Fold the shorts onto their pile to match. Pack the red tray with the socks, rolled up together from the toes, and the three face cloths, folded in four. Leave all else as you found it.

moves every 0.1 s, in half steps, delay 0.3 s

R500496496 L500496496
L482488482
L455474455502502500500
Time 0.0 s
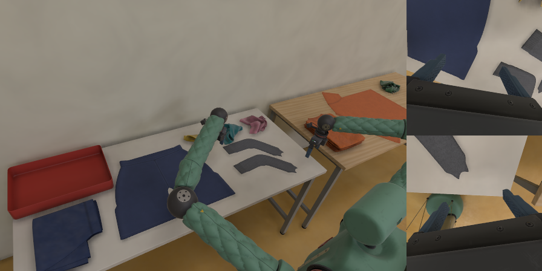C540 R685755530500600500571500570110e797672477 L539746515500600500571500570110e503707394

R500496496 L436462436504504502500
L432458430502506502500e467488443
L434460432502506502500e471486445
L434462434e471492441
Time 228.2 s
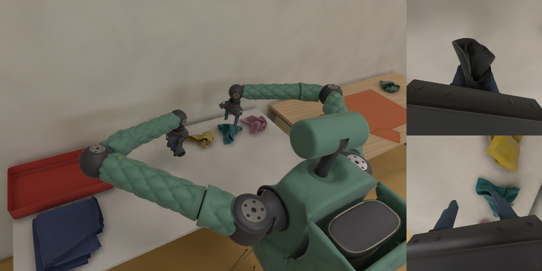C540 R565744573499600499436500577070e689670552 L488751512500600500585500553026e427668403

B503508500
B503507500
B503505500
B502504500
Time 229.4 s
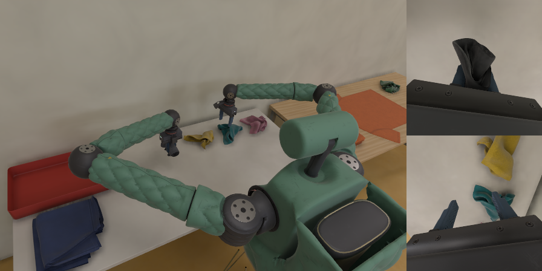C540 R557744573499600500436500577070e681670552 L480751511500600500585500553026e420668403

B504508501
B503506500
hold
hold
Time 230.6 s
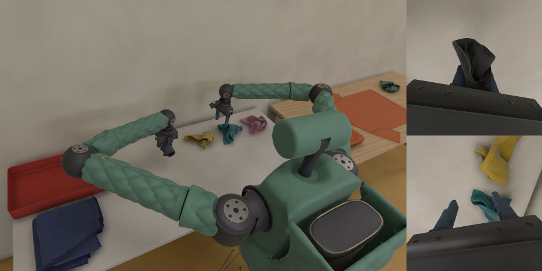C540 R551744572499600500436500577070e676670552 L474751511500600500585500553026e414668402

L398498491e493504472
L398496493500502502500
L398496493
L398496491500502500500
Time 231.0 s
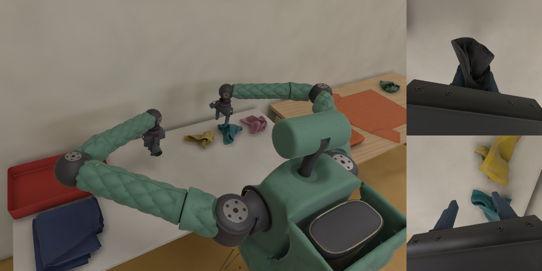C540 R551744572499600500436500577070e676670552 L455751509500600500585500552026e412669393

L396498491e498508492
L398496491502502502500e498508494
L400496491e500506504
L398496491500502502500
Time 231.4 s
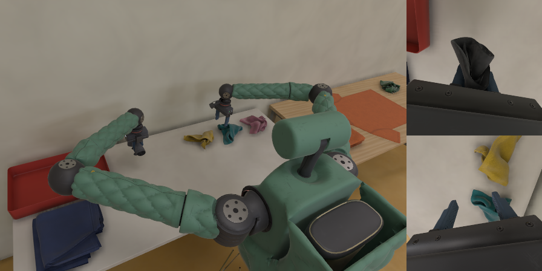C540 R551744572499600500436500577070e676670552 L434751508501600499586500551026e410671386

L400498493500502500500
L402496493
L398498493500502502500e503508520
L400500495e505506530
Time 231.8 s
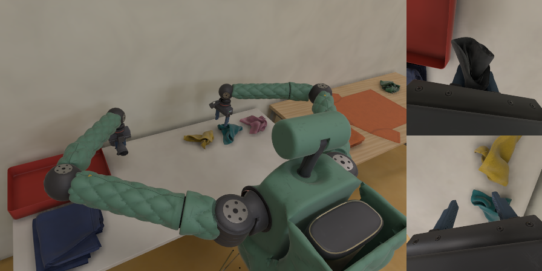C540 R551744572500600500436500577070e676670552 L411752507500600500587500550026e409671382

L404508502
L406520506
L406526508
L404528510e512530570
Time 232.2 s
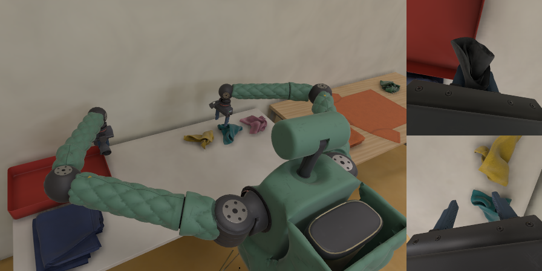C540 R551744572500600500436500577070e676670552 L390752506500600500587500549026e409672382

L404528510e516532580
L414524508e520528579
L446516505
L482500502
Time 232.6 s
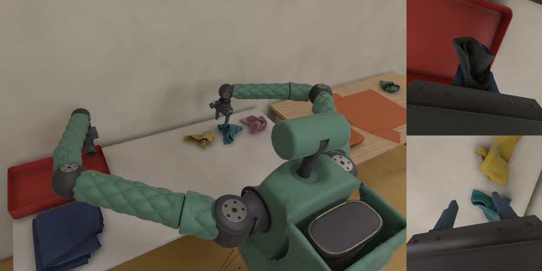C540 R551744572500600500436500577070e676670552 L369758508501600499587500549026e410677389

hold
hold
hold
hold
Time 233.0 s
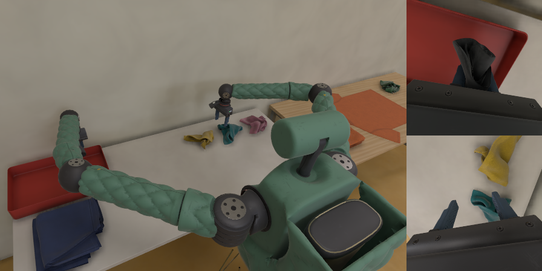C540 R551744572500600500436500577070e676670552 L356762509500600500587500549026e412679396

L504496502
L504496502
hold
hold
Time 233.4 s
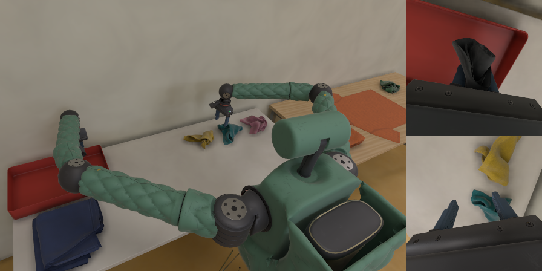C540 R551744572499600500436500577070e676670552 L357762509500600500587500549026e412679396

L504494498
hold
L504510500
L504536500
L504556502
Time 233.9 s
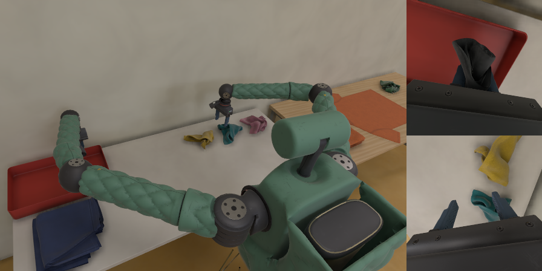C540 R551744572499600500436500577070e676670552 L357762510500600500587500549026e412679397

L502560502
L504554504
L508548504e515538546
L508540502e515532544
